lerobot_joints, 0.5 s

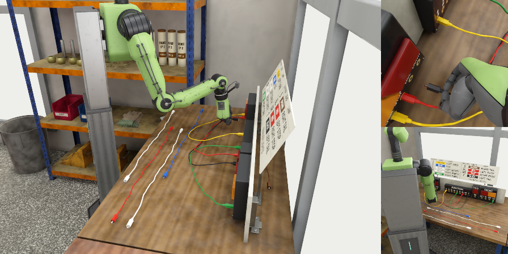R joints 11 5 97 -98 134, 517 -205 42, 56 36 -75, -45 -62 -64, 0, tips 17 39 106, 19 54 108, 6 45 63, -11 44 56. Torso joints 773. Base. Camera -190 -1471 697, 32 84 -44, 93 -36 0
{"j1.pos": 11.5, "j2.pos": 5.1, "j3.pos": 97.0, "j4.pos": -98.2, "j5.pos": 134.3, "grip.pos": 0, "thumb_x.pos": 17.2, "thumb_y.pos": 38.9, "thumb_z.pos": 106.0, "index_x.pos": 18.8, "index_y.pos": 54.1, "index_z.pos": 107.7, "middle_x.pos": 6.2, "middle_y.pos": 44.9, "middle_z.pos": 62.6, "ring_x.pos": -10.7, "ring_y.pos": 43.6, "ring_z.pos": 55.7, "t1.pos": 772.9, "forward.pos": 0.0, "left.pos": 0.0, "turn_left.pos": 0.0}

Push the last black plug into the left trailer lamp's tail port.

{"j1.pos": 13.4, "j2.pos": 5.0, "j3.pos": 93.7, "j4.pos": -99.3, "j5.pos": 138.6, "grip.pos": 0, "thumb_x.pos": 18.4, "thumb_y.pos": 44.4, "thumb_z.pos": 103.3, "index_x.pos": 20.3, "index_y.pos": 49.0, "index_z.pos": 105.0, "middle_x.pos": 6.2, "middle_y.pos": 45.0, "middle_z.pos": 62.5, "ring_x.pos": -10.7, "ring_y.pos": 43.7, "ring_z.pos": 55.7, "t1.pos": 772.9, "forward.pos": 0.0, "left.pos": 0.0, "turn_left.pos": 0.0}
